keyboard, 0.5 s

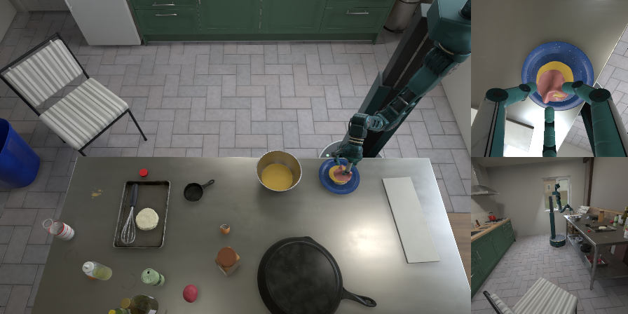R 480 1308 647, -4 98 -18, 24 19 95, 49, tips 0 -33 153, 28 16 153, -28 16 152. Base. Camera 2306, -2 88 48, 100 2 0

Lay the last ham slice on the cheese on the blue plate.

> d37 f22 s4 i8 e10 l3 x12 thumb 0 8 0 index -6 -4 -1 middle 5 -3 -1
